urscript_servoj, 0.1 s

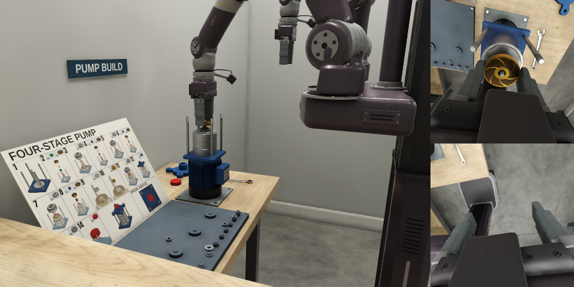R joints 25 -2 -4 134 0 52 -29, 287 -295 1155, 1 0 -100, 6 -100 0, 94. L joints -19 21 43 75 0 41 22, 455 52 976, -1 0 -100, 5 -100 0, 57. Torso joints 775. Base. Camera -24 996 1180, 41 -88 -26, -91 -42 0
servoj([0.4415, -0.0370, -0.0690, 2.3375, 0.0067, 0.9005, -0.5031]) # right
rq_move(0) # right
servoj([-0.3326, 0.3712, 0.7518, 1.3101, -0.0009, 0.7134, 0.3840]) # left
rq_move(102) # left
set_torso([0.775])
set_base([0.000, 0.000, 0.0000])

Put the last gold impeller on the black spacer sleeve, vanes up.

servoj([-0.3329, 0.3885, 0.7621, 1.3056, -0.0009, 0.6878, 0.3842]) # left
rq_move(115) # left
